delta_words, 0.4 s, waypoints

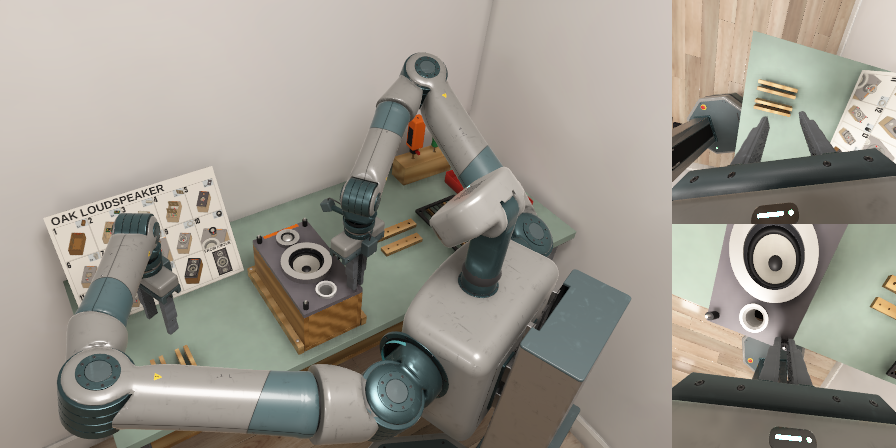R 66 1028 920, 0 100 0, 70 0 71, 12. L -354 1002 779, 0 100 0, -80 0 60, 56. Base. Camera 1990, 1 68 74, 100 -2 0

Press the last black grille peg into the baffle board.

R down 16 tipaway 0 close 12 L right 0 tipaway 0 B500500500
